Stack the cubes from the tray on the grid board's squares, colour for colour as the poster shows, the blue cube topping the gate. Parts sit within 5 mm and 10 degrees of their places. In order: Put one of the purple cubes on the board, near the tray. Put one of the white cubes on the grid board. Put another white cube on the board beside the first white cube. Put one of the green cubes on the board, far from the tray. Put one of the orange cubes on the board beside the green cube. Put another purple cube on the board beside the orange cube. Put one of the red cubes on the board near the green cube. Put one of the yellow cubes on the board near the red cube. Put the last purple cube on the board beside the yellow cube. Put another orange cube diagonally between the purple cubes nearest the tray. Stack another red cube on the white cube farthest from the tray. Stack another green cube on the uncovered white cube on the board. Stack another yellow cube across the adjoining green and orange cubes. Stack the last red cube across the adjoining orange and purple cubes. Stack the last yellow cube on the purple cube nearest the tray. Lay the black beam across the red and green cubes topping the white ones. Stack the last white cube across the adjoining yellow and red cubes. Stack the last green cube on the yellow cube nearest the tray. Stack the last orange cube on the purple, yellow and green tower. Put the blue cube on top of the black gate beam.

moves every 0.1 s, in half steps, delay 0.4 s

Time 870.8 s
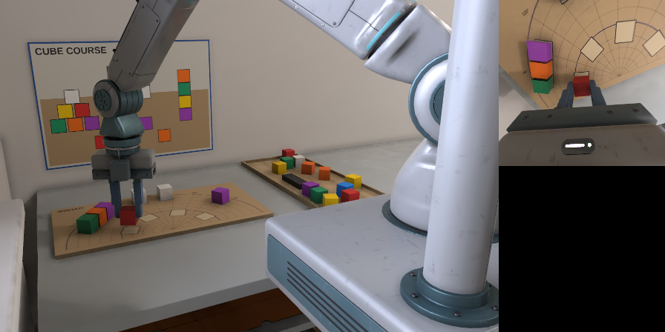C517 R439587451500600500600500504029e493465420

hold
hold
R500504500500500500515
hold
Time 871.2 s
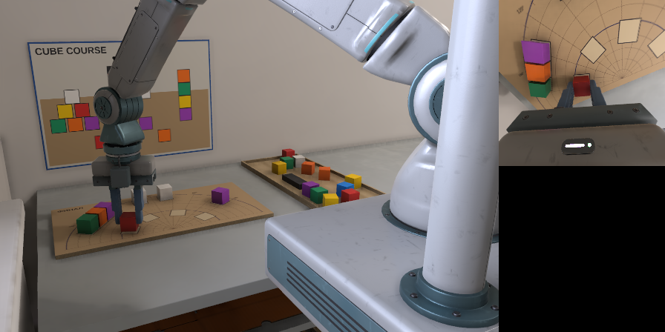C517 R439591451500600500600500504029e491467421

hold
hold
R502494500
R502478500
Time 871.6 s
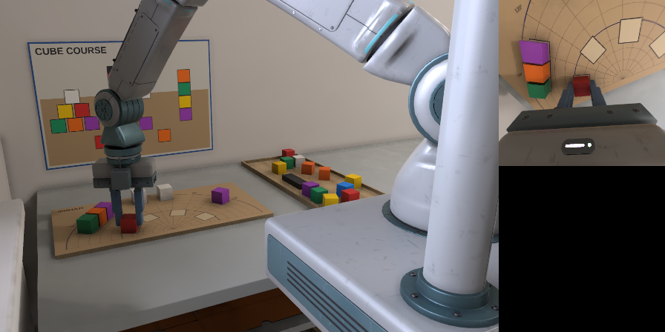C517 R439591451500600500600500504042e491468421

R502458502
R517440505
R536434511
R563454517
